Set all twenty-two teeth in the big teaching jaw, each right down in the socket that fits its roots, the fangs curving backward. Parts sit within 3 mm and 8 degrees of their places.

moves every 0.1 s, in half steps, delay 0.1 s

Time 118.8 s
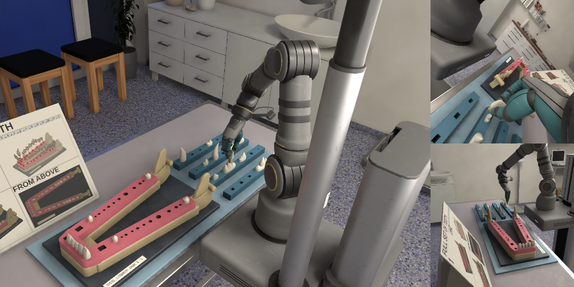C533 R519665493500600501436501423004t513527605i513549606m505537555e548575452

R340456492
R335464486
R335472480
R334478474
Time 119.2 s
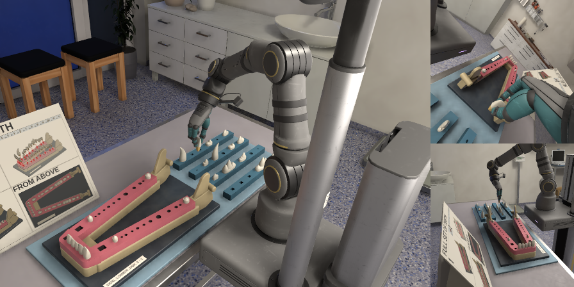C533 R494656493501600500436501423004t513527605i513549606m505537555e543576453

R337484466
R338490458
R341496446
R346500435
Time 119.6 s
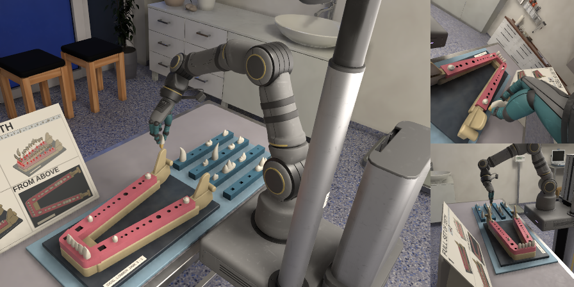C533 R467653488501600500436501423004t513527605i513549606m505537555e533580458

R354506422
R363510409
R375516393
R388522380
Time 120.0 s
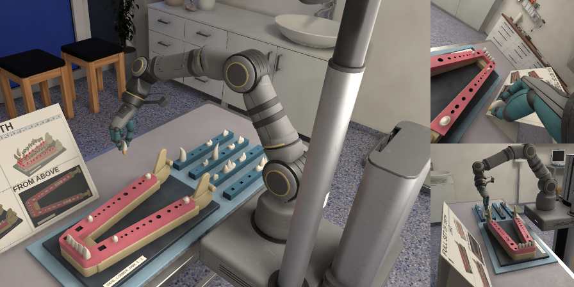C533 R443654476501600500436500423004t513527605i513549606m505537555e522587460

R407526368500500500500
R424530358
R443536351e464510448
R460540345
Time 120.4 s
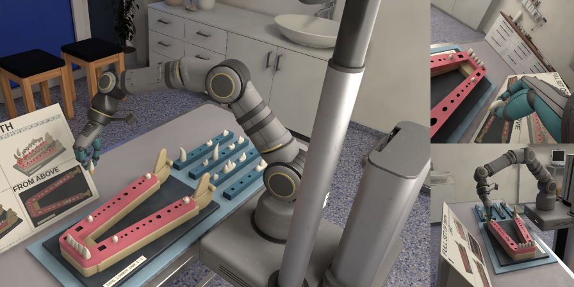C533 R426657455501600500436501423004t513527605i513549606m505537555e512591455

R477544346
R491546352
R502546373
R505544405
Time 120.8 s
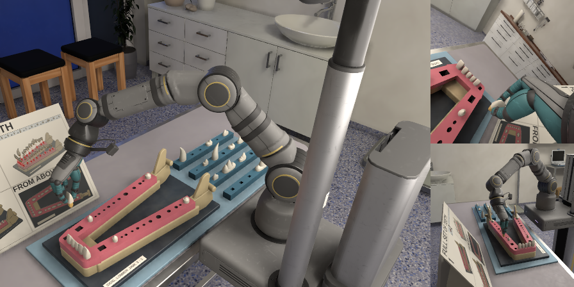C533 R420665430501600500436501423004t513527605i513549606m505537555e508592446

R505534441
R505520471
hold
hold
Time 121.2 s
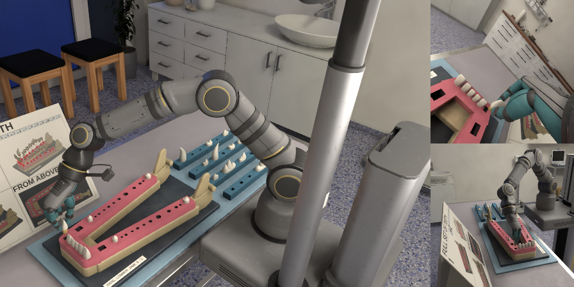C533 R421671417501600500436501423004t513527605i513549606m505537555e507593442

hold
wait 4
R502498504
hold
hold
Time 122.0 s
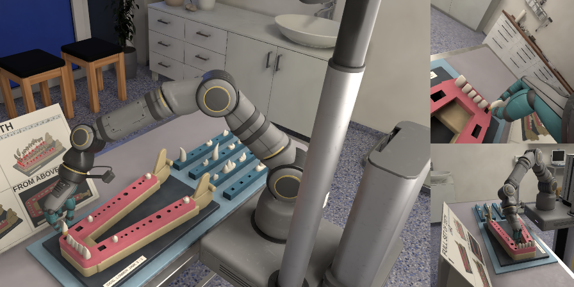C533 R421671417501600500436501423004t513527605i513549606m505537555e507592442

hold
R500500502
R500502502500500502500
R498508502
R498510502
R500514502
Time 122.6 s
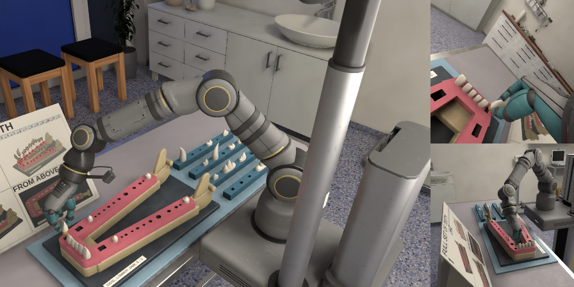C533 R421672417500600500436500423004t513527605i513549606m505537555e507592443

R500514502
R502514502
R500512502
R500512502
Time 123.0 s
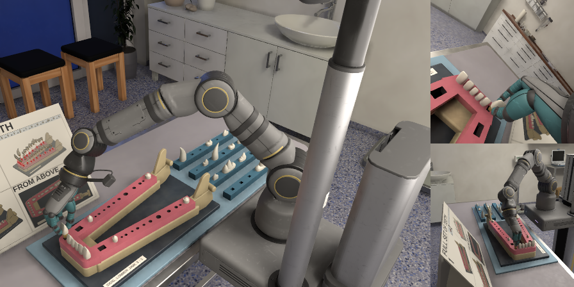C533 R421674417500600500436500423004t513527605i513549606m505537555e506593443

R500514502
R500514500
R502514500
R502514502
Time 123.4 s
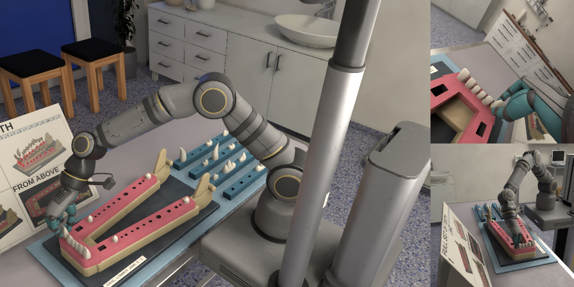C533 R421677417500600500436500423004t513527605i513549606m505537555e505594443

R502510502
hold
hold
hold
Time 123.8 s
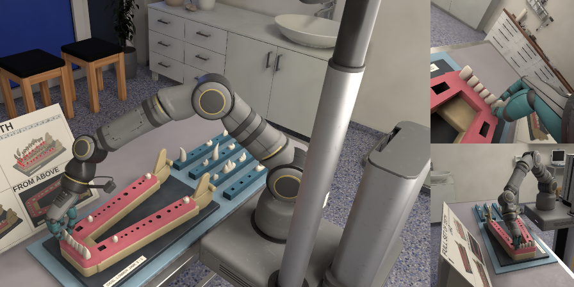C533 R421679417500600500436500423004t513527605i513549606m505537555e504595444

R500498502t501505499i500495499
R500496502t500501500i500499500
Rt500499500i500501500
R500496502t500499500i500501500
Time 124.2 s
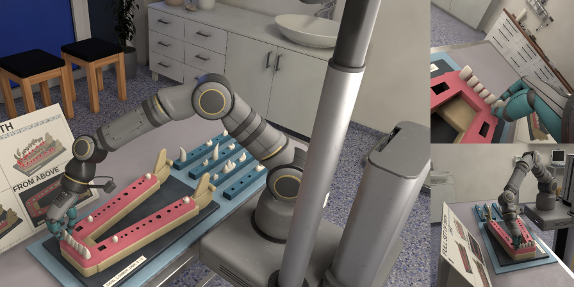C533 R421678417500600500436500423005t513526605i513550606m505537555e504595444

R500496502t500498500i500502500
R500492502t500497500i500503500
R502476502t500494499i500507499m500500502
R505458506498502500500i500507499m500500504
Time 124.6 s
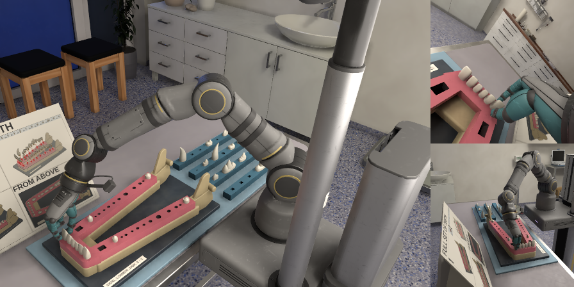C533 R421678417500600500436500423009t513524605i513553606m505537555e505595444

R518438520498506500500t500497499
R537430540498514500500t500499500m500501503
R562434563500524500500m500501503
R583448579500530500500m500500502
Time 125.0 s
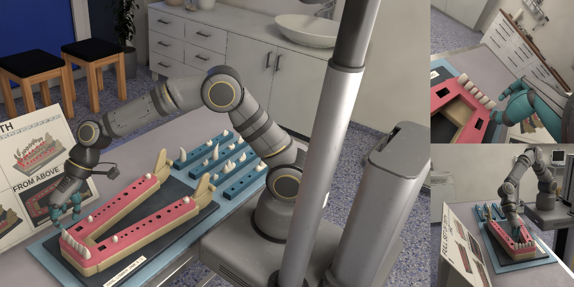C533 R424668421499600500433499426016t512520604i513559605m505537559e509590444

R601464589500534498500m500500502
R611478590500534498500
R617490587500534498500m500500501
R614500580500532498500m500500501
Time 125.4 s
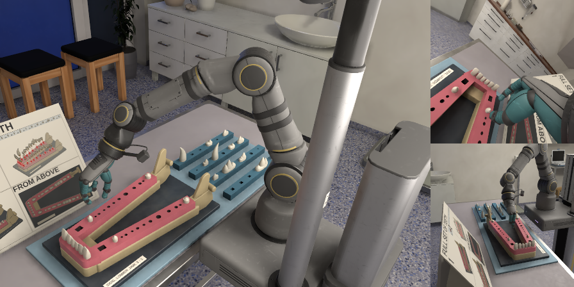C533 R440662434499600500420499440016t512520604i513559605m505537561e526579444

R596514566500526498500
R572522548500520498500
R543522527
hold
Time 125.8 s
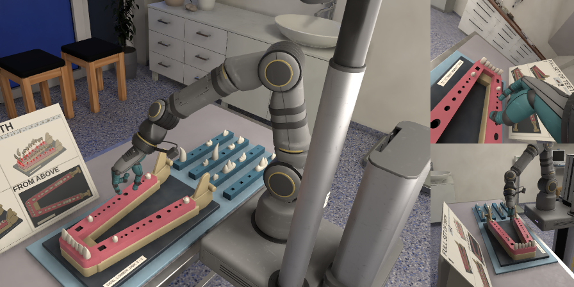C533 R455664444499600499412499452016t512520604i513559605m505537562e539574441

hold
R500500504
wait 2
Ri500501500m500500501
Rt500493502i501508502m499500509
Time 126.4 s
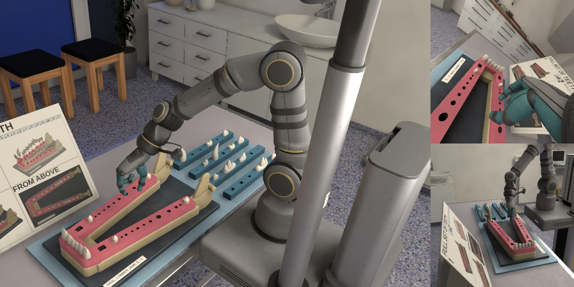C533 R457665445500600499412500453016t512520604i513559605m505537562e540574441

Rt500482502i502518502m498511529
Rt500474499i504522500m498534540
Rt500477497i505520497m500546533
Ri505514497m502542515
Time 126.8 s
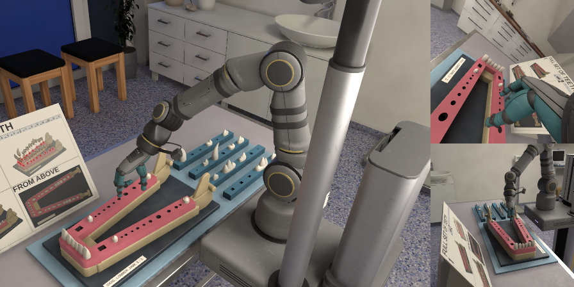C533 R457665445500600499412500453044t512504607i515576607m504546590e540574441

Rm502525502
Rm501512499
hold
R500498504t500505501i500498501m500497500
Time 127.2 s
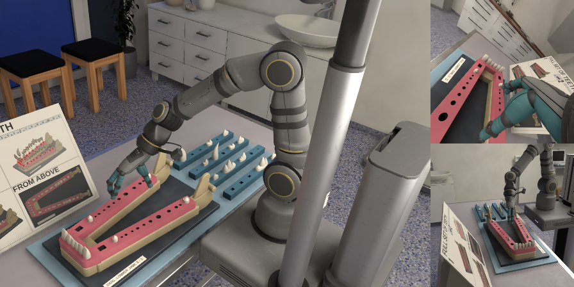C533 R457665445500600499412500453081t512490603i520590604m505588605e540574441

R504490516500502500500t500511501i500492501m500490500
R508480535500506500500t500515501i500488501m500487500
R516474571500510500500t500512500i500488500m500487500
R526474606500514500500t500511500i500489500m500488500
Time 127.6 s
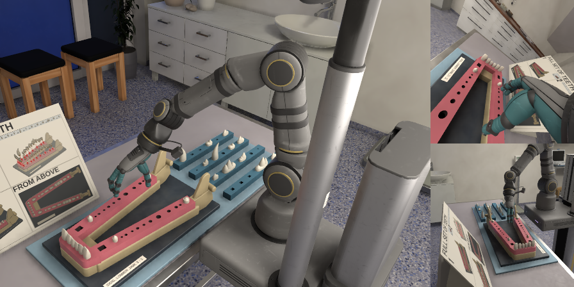C533 R457664447500600500411500454069t512500605i520581606m505581605e541574440

R535480635500518500500t500511500i500488500m500488500
R541486650500522500500t500513500i500488500m500488500
R548492656500524500500t500511500i500489500m500488500
R552496657500526498500t501500500i500499500m500499500
